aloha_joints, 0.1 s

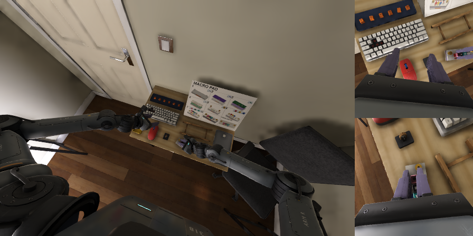R joints 49 28 -106 93 -15 -18 -128, 356 40 62, 15 61 -78, 97 -24 0, 17. L joints 31 74 -71 125 -21 -32 -104, 405 250 201, 51 -29 -81, -50 -87 0, 60. Torso joints 635. Base. Camera 213 19 902, 34 12 -93, 34 -94 0
[0.545, 1.297, -1.247, 2.180, -0.361, -0.556, -1.807, 0.64, 0.854, 0.494, -1.843, 1.621, -0.262, -0.315, -2.227, 0.18, 0.635, 0.000, 0.000, 0.000]

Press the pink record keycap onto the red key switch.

[0.545, 1.297, -1.247, 2.180, -0.361, -0.556, -1.807, 0.64, 0.849, 0.491, -1.845, 1.609, -0.256, -0.310, -2.233, 0.00, 0.635, 0.000, 0.000, 0.000]
